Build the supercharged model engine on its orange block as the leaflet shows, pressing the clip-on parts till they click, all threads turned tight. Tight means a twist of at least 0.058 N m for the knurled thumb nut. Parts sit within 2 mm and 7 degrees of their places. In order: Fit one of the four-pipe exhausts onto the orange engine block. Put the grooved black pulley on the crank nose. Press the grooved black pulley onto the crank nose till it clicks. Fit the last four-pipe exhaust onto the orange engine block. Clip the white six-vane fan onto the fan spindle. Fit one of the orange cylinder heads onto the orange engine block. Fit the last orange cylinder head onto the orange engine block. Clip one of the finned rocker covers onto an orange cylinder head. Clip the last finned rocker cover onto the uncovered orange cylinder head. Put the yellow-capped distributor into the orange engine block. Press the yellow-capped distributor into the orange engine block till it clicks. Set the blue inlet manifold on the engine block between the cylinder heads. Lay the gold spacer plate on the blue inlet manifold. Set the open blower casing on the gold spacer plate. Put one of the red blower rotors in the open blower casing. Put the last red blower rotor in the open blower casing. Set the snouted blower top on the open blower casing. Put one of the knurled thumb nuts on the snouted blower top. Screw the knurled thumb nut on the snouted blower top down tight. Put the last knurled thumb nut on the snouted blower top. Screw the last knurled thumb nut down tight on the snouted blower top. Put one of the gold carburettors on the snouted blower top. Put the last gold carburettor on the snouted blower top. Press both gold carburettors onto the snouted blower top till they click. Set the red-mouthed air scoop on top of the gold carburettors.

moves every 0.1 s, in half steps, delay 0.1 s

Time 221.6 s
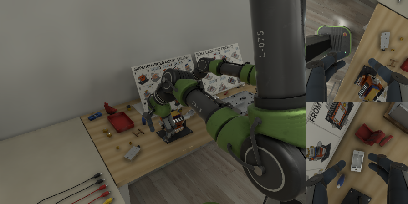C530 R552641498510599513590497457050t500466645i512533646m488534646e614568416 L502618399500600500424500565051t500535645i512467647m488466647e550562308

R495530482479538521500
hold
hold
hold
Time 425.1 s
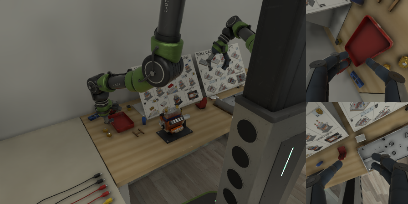C530 R589604524500600500598500518065t500458645i512540646m488540646e615556442 L445641466518576563469565431038t500528645i512473647m488473646e506555397

L515504469492586541500
L513506464490586543500
L505506460485586544500
L500508456483586543500
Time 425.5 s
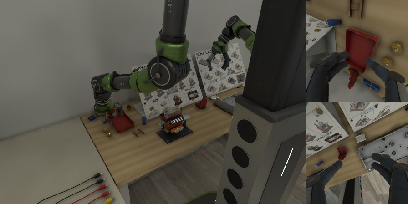C530 R589604524500600500598500518065t500458645i512540646m488540646e615556442 L448642462528583549428552454038t500528645i512473647m488473646e510555395

L492508456481584544500
L486510454477582543500
L479508456474582545500
L473508459472580546500
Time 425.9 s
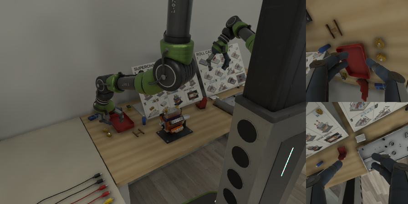C530 R589604524500600500598500518065t500458645i512540646m488540646e615556442 L448643455525593528405529488038t500528645i512473647m488473646e514556392

L468508459471580548500
L467510463472574546500
L472506473480554534500
L484504483487532521500
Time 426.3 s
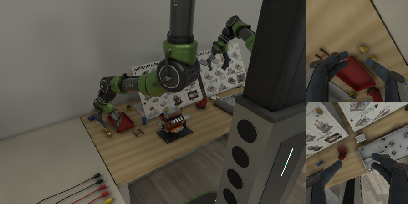C530 R589604524500600500598500518065t500458645i512540646m488540646e615556442 L443645448509599506404507527038t500528645i512473647m488473646e517556390

hold
hold
hold
hold
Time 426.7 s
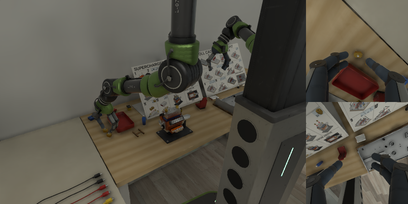C530 R589604524500600500598500518065t500458645i512540646m488540646e615556442 L440646446500600500409500540038t500528645i512473647m488473646e518556389

L498520506500498500500
L496542513501496498500
L496556513
L497554510
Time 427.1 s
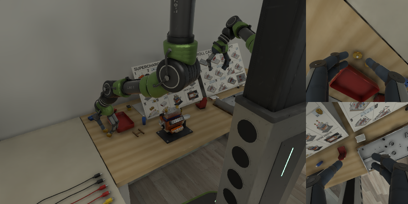C530 R589603524500600500598500518065t500458645i512540646m488540646e615556442 L440649447500600500408500540038t500528645i512473647m488473646e516556390

L499544504
L500532500
L502520499
hold
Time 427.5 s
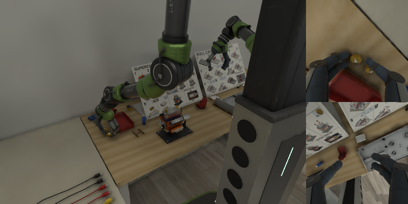C530 R589604524500600500598500518065t500458645i512540646m488540646e615556442 L440656448501600500408501539038t500528645i512473647m488473646e512556394

hold
hold
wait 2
L501498498t500496500i500504500m500503500
Li500505500m500504500
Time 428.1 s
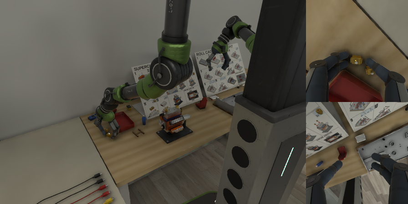C530 R589604524500600500598500518065t500458645i512540646m488540646e615556442 L440657448501600500408500539038t500528645i512473647m488473646e512556394

Lt500495500i500505500m500504500
Lt500495500i500505500m500504500
Lt500496500i500505500m500504500
Lt500496500i500505500m500504500
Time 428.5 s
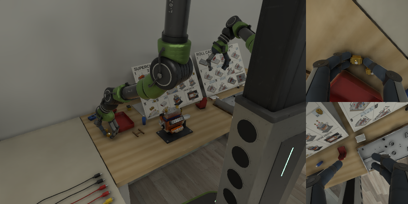C530 R589604524500600500598500518065t500458645i512540646m488540646e615556442 L440657448501600500408500539026t500522645i512479647m488478646e512556394

Lt500496500i500505500m500504500
Lt500496500i500505500m500504500
Lt500501500i500502500m500501500
Lt500496498i500504498m500503499
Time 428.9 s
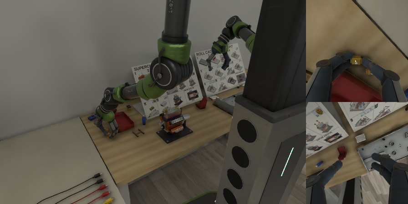C530 R589604524500600500598500518065t500458645i512540646m488540646e615556442 L440657448501600500408500539020t500519646i512483647m488481647e512556394

Lt500490496i500507497m500506498
Lt500486495i500509496m500509497
Lt500488496
Li500510496
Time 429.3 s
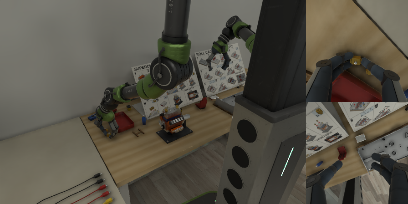C530 R589604524500600500598500518065t500458645i512540646m488540646e615556442 L440657448501600500408500539017t500517644i512483646m488482646e512556394

hold
hold
L498498491
L498498487
L495498480
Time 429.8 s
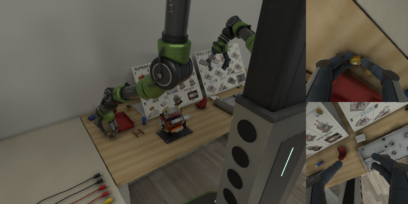C530 R589604524500600500598500518065t500458645i512540646m488540646e615556442 L440657448501600500408500539017t500517644i512483646m488482646e512556394

L496498478
L497500476
L497500476
L497500476
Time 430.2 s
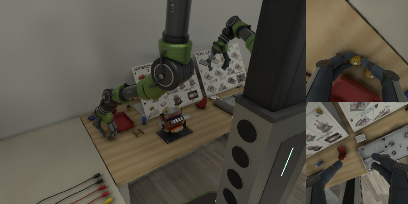C530 R589604524500600500598500518065t500458645i512540646m488540646e615556442 L439657445501600500408500539017t500517644i512483646m488482646e513556393

L496498478
hold
L498498491
hold
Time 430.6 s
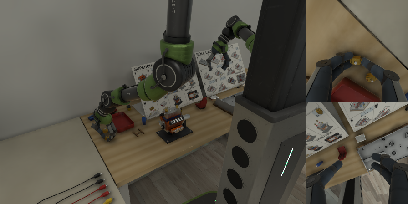C530 R589604524500600500598500518065t500458645i512540646m488540646e615556442 L438657442501600500408501539017t500517644i512483646m488482646e514556392

hold
hold
L501480498
L504462499
L521440514500506500500
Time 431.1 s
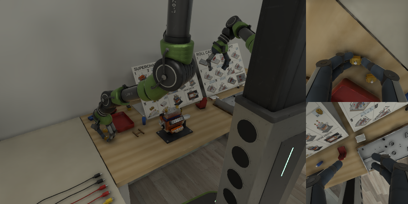C530 R589604524500600500598500518065t500458645i512540646m488540646e615556442 L438657442501600500408500539017t500517644i512483646m488482646e514556392

L545428530498512499500
L578422552499520498500
L608420565499524498500
L628420569499528498500
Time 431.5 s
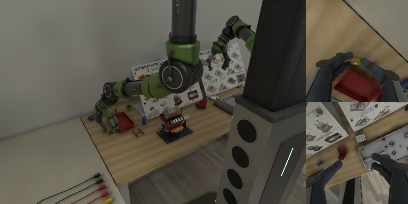C530 R589603524500600500598500518065t500458645i512540646m488540646e615556442 L443647446501600499410501543017t500517644i512483646m488482646e519556388

L640420564499530498500
L646420551499532498500
L649418539499532496500
L653416526499532496500
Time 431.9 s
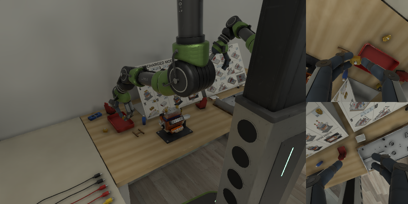C530 R589604524500600500598500518065t500458645i512540646m488540646e615556442 L463635456501600498418502557017t500517644i512483646m488482646e524554378

L654416514499532496500
L654416499499532498500m500509497
L656420487501532498500
L653428476501532498500
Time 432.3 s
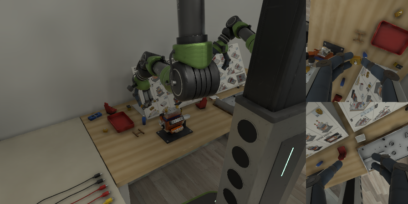C530 R589604524500600500598500518065t500458645i512540646m488540646e615556442 L487622459501600497428503570017t500517644i512484646m488482646e523552367

L647442466502532499500
L635472460504532499500
L616504461504528499500
L582532470504520499500
